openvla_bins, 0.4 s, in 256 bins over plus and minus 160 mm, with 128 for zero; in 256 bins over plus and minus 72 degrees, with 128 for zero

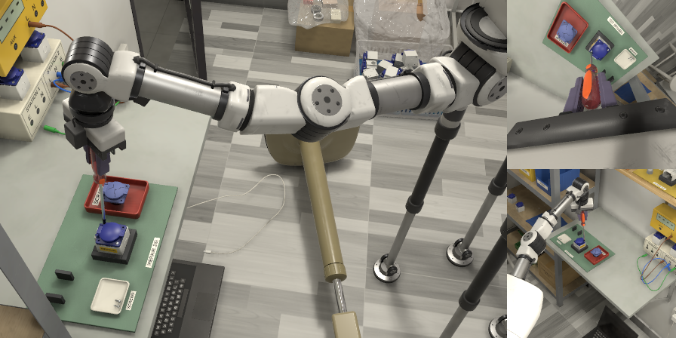R -273 -12 1031, -14 62 77, 68 63 -38, 22. Base. Camera 1066, 0 -61 -79

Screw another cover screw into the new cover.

128 127 129 117 179 192 1 128 128 128
